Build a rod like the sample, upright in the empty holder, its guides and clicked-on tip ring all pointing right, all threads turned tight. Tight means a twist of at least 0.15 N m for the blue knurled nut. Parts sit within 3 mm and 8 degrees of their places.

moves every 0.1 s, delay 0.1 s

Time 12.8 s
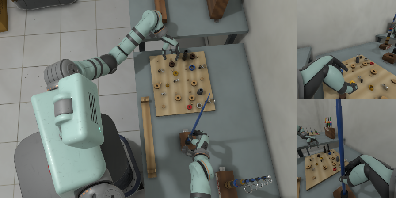C570 R543781317455571554578502562005t512531604i518549606m503547605e527737207 L524794412497574433400499504026t513487604i513434606m505463562e449784399

R501504499505501502500t500506499i500494498m500499500
R500505499504500501500
R499504500
hold
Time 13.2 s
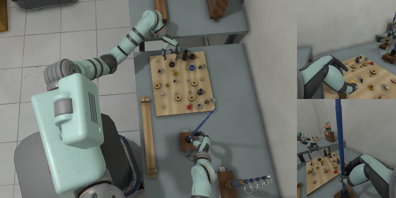C570 R544783317454566559579500562005t512530605i518548606m503548606e526739207 L524794412497574433400499504026t513487604i513434606m505463562e449784399

hold
hold
hold
hold
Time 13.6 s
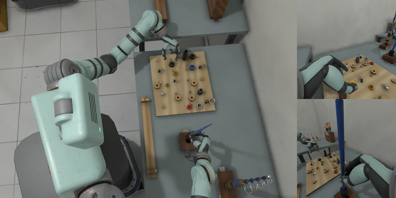C570 R544783317454566559579500562005t511530605i518548606m503548606e526739207 L524794412497574433400499504026t513487604i513434606m505463562e449784399

R497498501
hold
Rt503506498
hold
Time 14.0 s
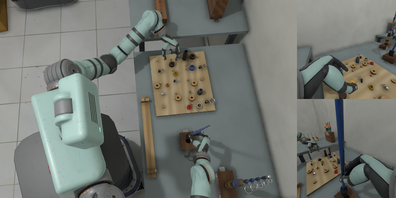C570 R544783317454566559579500562005t511530605i518548606m503548606e526739207 L524794412497574433400499504026t513487604i513434606m505463562e449784399

hold
R499498501497500501500
R499498501494500501500
R499498501493500501500
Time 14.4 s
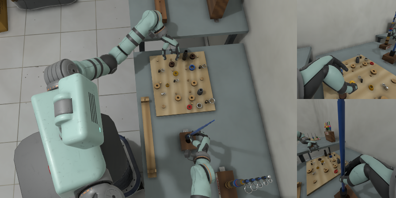C570 R544783317453567557579502562005t512530605i518548606m503547606e527738208 L524794412497574433400499504026t513487604i513434606m505463562e449784399

R499499501492500501500
R500499500493500500500
R500498500495500500500
R499499500
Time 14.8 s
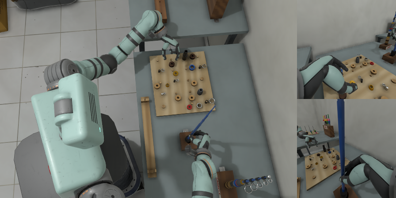C570 R544783317453573550579509561005t512530605i518548606m503547606e529736210 L524794412497574433400499504026t513487604i513434606m505463562e449784399

R499501500
hold
hold
hold
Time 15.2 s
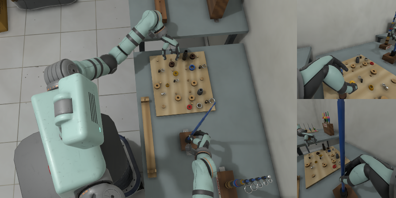C570 R544784317453573549579510561005t512530605i518548606m503547606e529736210 L524794412497574433400499504026t513487604i513434606m505463562e449784399

R502498500
R504499501
R502500501
R500501500
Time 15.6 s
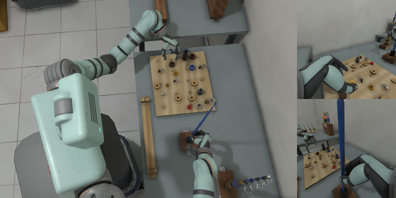C570 R545784318453573549579510561005t512530605i518548606m503547606e530737211 L524794412497574433400499504026t513487604i513434606m505463562e449784399

R499502500
R499502500
R499502500
R499501500
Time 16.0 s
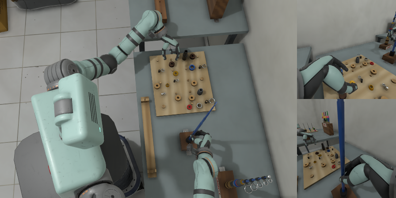C570 R546786318453573549579510561005t512530605i518548606m503547606e530738211 L524794412497574433400499504026t513487604i513434606m505463562e449784399

hold
hold
R497504499
R495510498
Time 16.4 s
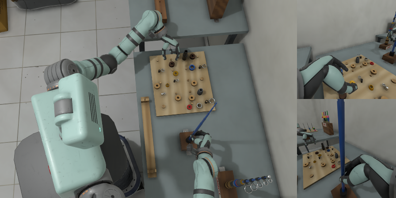C570 R545786318453573549579510561005t512530605i518548606m503547606e529738211 L524794412497574433400499504026t513487604i513434606m505463562e449784399

R496513499
R498512500t501505499i499496499
R498508499t500502500i500499500
Rt500499500i500501500m500501500
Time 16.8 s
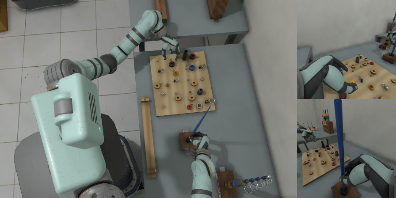C570 R544792318452573549579510561005t512530605i518548606m503547606e529742211 L524794412497574433400499504026t513487604i513434606m505463562e449784399

Rt500499500m500502500
Rt500498500i500502500m500503500
Rt500498500i500503500m500503500
Rt500495500i500506500m500506500
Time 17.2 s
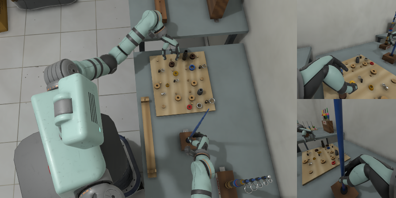C570 R544793317453573549579510561009t512528605i518550606m503550605e529742211 L524794412497574433400499504026t513487604i513434606m505463562e449784399

R499498500t501494500i500507500m500507500
hold
hold
hold
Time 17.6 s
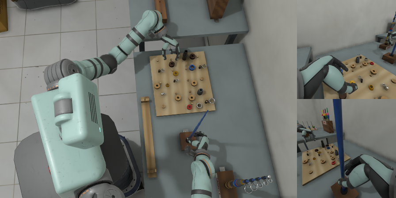C570 R544793317453573549579510561022t513522605i518557606m503556605e529742211 L524794412497574433400499504026t513487604i513434606m505463562e449784399

hold
hold
Rt500500499i500500499
hold
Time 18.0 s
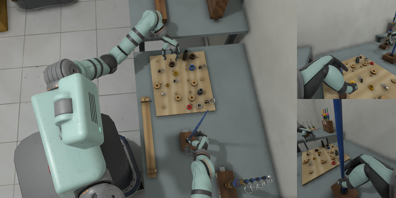C570 R544793317453573549579510561022t513522605i518557606m503557605e529742211 L524794412497574433400499504026t513487604i513434606m505463562e449784399

hold
R500498499t500498500i500502500m500502500
R506496492t500492500i500508500m500508500
R513493485
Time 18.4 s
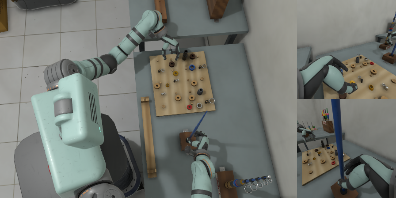C570 R546792316453573549579510561026t513520604i518559605m503559606e529741211 L524794412497574433400499504026t513487604i513434606m505463562e449784399

R515492482
R513493484
R508496490
hold
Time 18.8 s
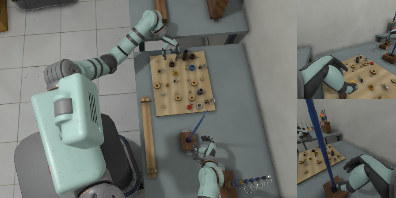C570 R552790310453573549579510561037t513514604i518564605m503565606e527738207 L524794412497574433400499504026t513487604i513434606m505463562e449784399

hold
hold
hold
hold
R499499500
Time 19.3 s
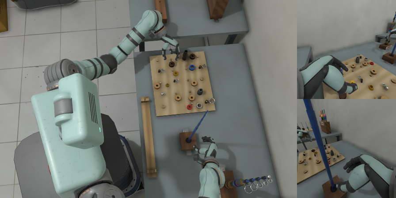C570 R552790310453573549579510561037t513514604i518565605m503565606e527738207 L524794412497574433400499504026t513487604i513434606m505463562e449784399

hold
hold
hold
hold
hold
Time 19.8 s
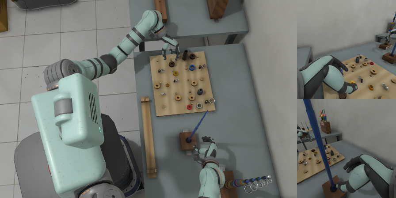C570 R552790310453573549579510561037t513514604i518565605m503565606e527738207 L524794412497574433400499504026t513487604i513434606m505463562e449784399

R501487497 L498494507502496500500
R503475494501502500500 L497490514505491500500
R504462491504505500500 L497491515507487501500
R505453488507507501500 L497495513508485501500e496507494
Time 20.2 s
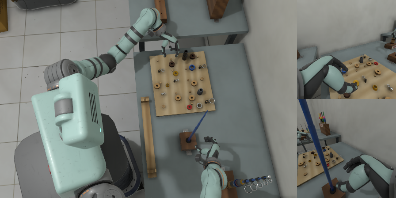C570 R553781308454572553581509558037t513514604i518565605m503565606e526733204 L523792417504578438400498492026t513487604i513434606m505463562e447785399

R505449488508508502500 L497499510508484501500e496510490
R505448490508508502500 L498503508508483502500e495511488
R504448493508508501500 L499506507508483502500e495511486
R502448494508508501500 L499511505508484501500
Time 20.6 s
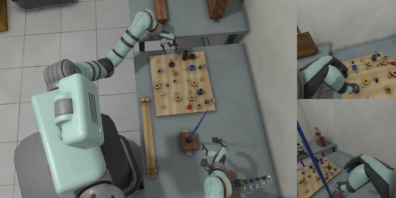C570 R556758304460564566587504548037t513514604i518565605m503565606e520722197 L523794422516585450406498467026t513487604i513434606m505463562e445790394

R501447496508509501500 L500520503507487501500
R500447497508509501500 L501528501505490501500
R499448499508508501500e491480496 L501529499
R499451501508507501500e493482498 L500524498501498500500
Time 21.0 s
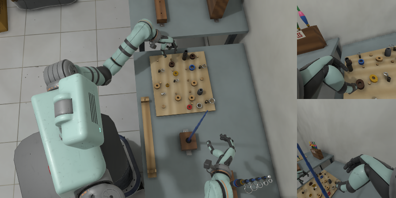C570 R557735303469554578593501537037t513514604i518565605m503565606e515712194 L524805423521589460412500453026t513487604i513434606m505463562e442794387

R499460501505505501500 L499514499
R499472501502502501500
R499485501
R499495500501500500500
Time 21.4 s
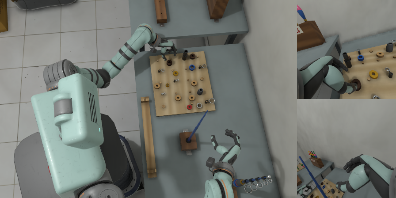C570 R557723303472550582595501532037t513514604i518565605m503565606e514708194 L524809423522589460412500452026t513487604i513434606m505463562e441795386

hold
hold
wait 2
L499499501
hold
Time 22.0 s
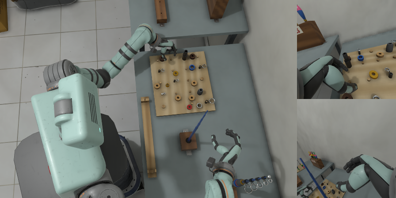C570 R557722303472550582595500532037t513514604i518565605m503565606e514708194 L524809423521589460412500452026t513487604i513434606m505463562e441795386

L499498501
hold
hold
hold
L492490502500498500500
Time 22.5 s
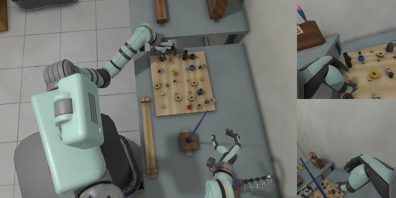C570 R557722303472550582595500532037t513514604i518565605m503565606e514708194 L524809423522589460412500452026t513487604i513434606m505463562e441795386

L485480504500495500500
R498498500 L480476506500489500500
L479476506500484500500e494505493
L480479505500482499500
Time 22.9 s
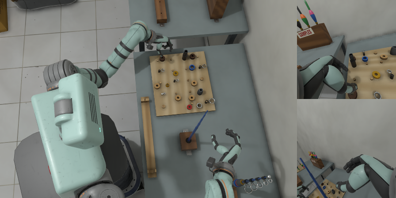C570 R557722303472550582595500532037t513514604i518565605m503565606e513708194 L516800425528589464421500439026t513487604i513434606m505463562e437797385

L482485505500482500500e490505495
L486491504499482500500e487504499
L488497503499482500500e489504494
L490503502500482500500e489505492
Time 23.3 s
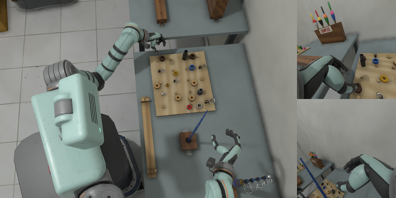C570 R557722303472550582595500532037t513514604i518565605m503565606e514708194 L510796427537589473441500419026t513487604i513434606m505463562e432799382

L492509501500482500500e487505493
L495516500500482500500e486505493
L498521500500483500500e486504494
L500522499500488500500e486502499
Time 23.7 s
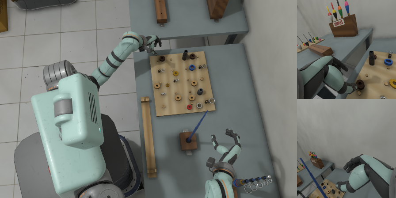C570 R557722303472550582595500532037t513514604i518565605m503565606e514708194 L508803428543589484465500406026t513487604i513434606m505463562e426801379

L500520499501493500500e487500503
L500512500e492500503
L499504500500499500500e498500502
hold
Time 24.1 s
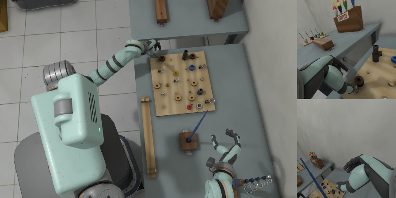C570 R557722303472550582595500532037t513514604i518565605m503565606e514708194 L509809428544589487471500404026t513487604i513434606m505463562e422801379

hold
L502504499
L505511498
L507515497
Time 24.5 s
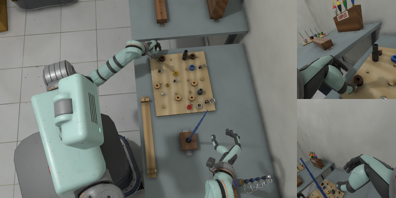C570 R557722303472550582595500532037t513514604i518565605m503565606e514708194 L510812427544589487471500404026t513487604i513434606m505463562e422801379

L507515497t500497500i500504500
L506514497t500496500m500500499
L505512497t500494500i500506499m500500497
L503506498t500499500i500502499m500501500
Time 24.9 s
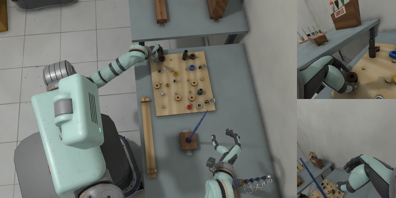C570 R557722303472550582595500532037t513514604i518565605m503565606e514708194 L513819426543589487471500404021t513484604i513438605m505463561e423802378

Li500500499m500500501
Lt500501500i500498500
Lt500498500i500501500
Lt500496500i500503501
Lt500495500
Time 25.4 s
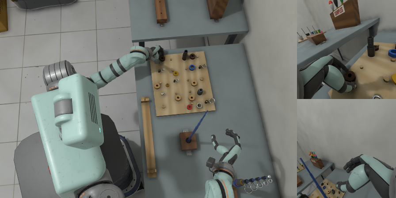C570 R557722303472550582595500532037t513514604i518565605m503565606e514708194 L514819426544589487471500404019t513483604i513439605m505463562e423802378

Lt500496500i500504500
Lt500499500i500502500
Lt500496499i501506499m500500499
Lt500495499m500500497
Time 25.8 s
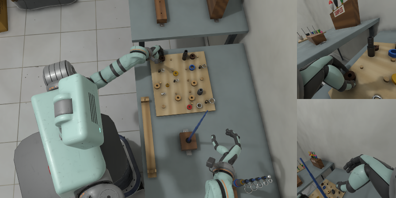C570 R557722303472550582595500532037t513514604i518565605m503565606e514708194 L514819426544589487471500404015t513480604i513441605m505463562e423802378

Lt500494499
Li500505499m500500497
Lm500500497
hold
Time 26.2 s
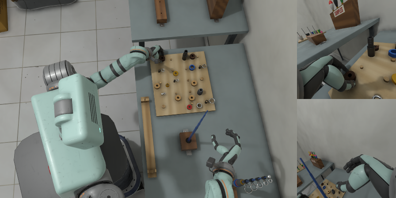C570 R557722303472550582595500532037t513514604i518565605m503565606e514708194 L514819426544589487471500404014t513479604i513442605m505463559e423802378

L499498500m500500497
L499495500
L499491500
L499484500
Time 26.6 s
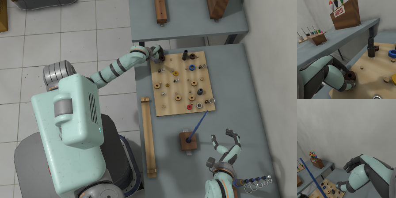C570 R557722303472550582595500532037t513514604i518565605m503565606e514708194 L514817426544589487471500404014t513479604i513442605m505463556e423802378

L499476499499501500500
L500465497500506500500e510495510
L501459496500511500500e511493516
L501459496500515500500e512492519
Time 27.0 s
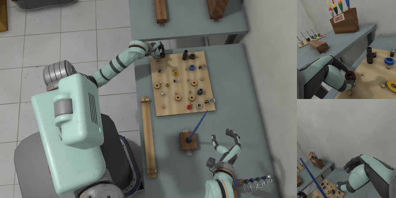C570 R557722303472550582595500532037t513514604i518565605m503565606e514708194 L514804425542589483463500407014t513479604i513442605m505463556e427800381

L501461496500518500500e512490522
L502461496500519500500
L502462496500519500500
L501463495499519500500
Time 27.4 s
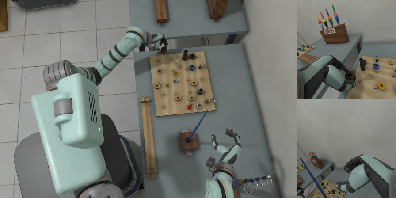C570 R557722303472550582595500532037t513514604i518565605m503565606e514708194 L515787423536589473439500421014t513479604i513442605m505463556e432795391

L501463494499519500500
L502464493499519499500
L503465491499519499500
L503465489500519500500
